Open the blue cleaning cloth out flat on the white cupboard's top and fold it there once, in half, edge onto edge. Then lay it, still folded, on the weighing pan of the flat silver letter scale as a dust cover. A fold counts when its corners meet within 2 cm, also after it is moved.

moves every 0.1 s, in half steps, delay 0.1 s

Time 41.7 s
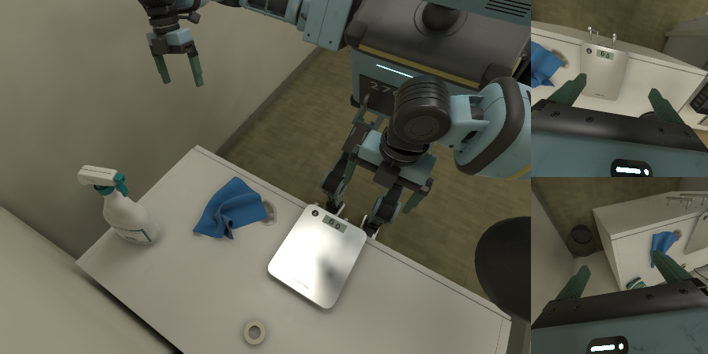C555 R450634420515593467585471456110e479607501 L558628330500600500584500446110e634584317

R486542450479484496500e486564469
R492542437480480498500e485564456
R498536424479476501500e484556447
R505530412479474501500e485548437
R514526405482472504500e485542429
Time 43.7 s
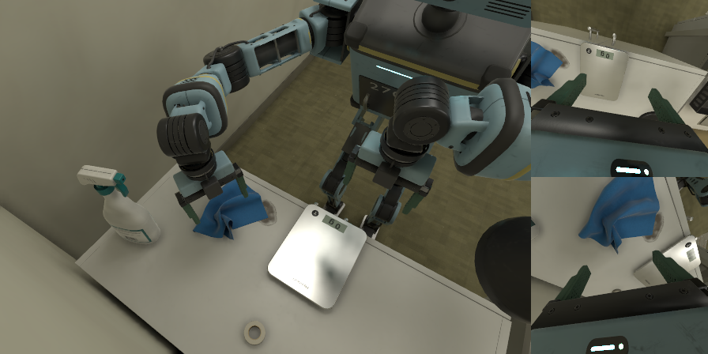C555 R481652337514599493586491551110e483617414 L558628330500600500584500446110e634584317

R515482479509490518500e524472467
R513484483505492516500e518476472
R511486487506494513500
R505490492504496510500
R501494495
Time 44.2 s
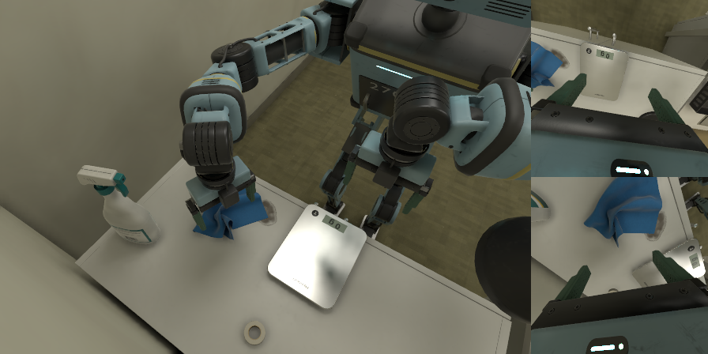C555 R484648332501600500582499557110e488611408 L558628330500600500584500446110e634584317

R501498497
hold
hold
R500518500500500500480
R497536499501500502461
R496544500
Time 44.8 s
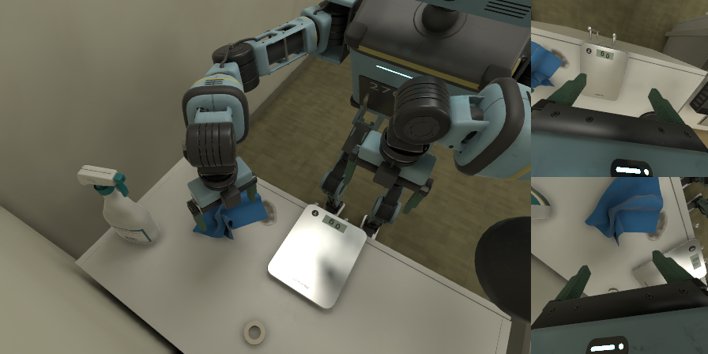C555 R485650332500600500582500557103e488612407 L558628330500600500584500446110e634584317

R497542499500498500460
R497542499500500500469
R498542501500500500464
R497542499
R497546499500500500492
